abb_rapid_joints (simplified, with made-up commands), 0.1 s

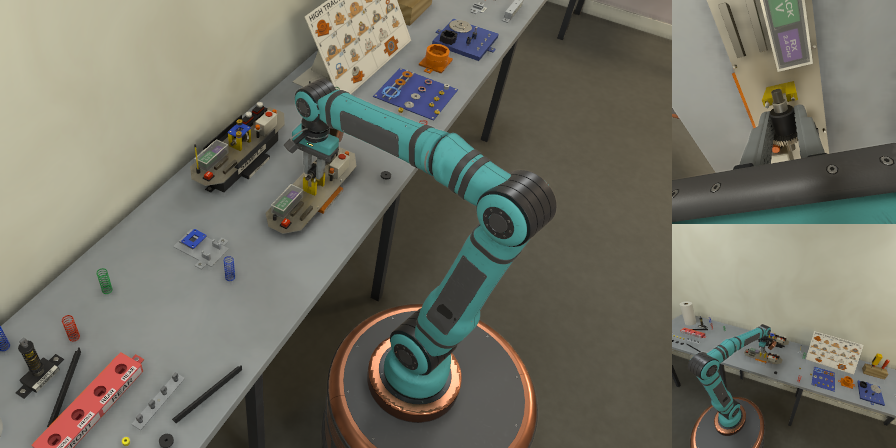R joints 35 -16 116 0 79 75, 414 -248 943, 0 0 -100, 94 -34 0, 24. Camera 201 1031 2125, 8 -68 -73, -98 -17 6
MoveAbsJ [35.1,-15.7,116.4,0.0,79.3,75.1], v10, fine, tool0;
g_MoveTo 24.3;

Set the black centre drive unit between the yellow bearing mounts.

MoveAbsJ [35.1,-15.5,118.2,0.0,77.2,75.1], v80, fine, tool0;
g_MoveTo 16.4;
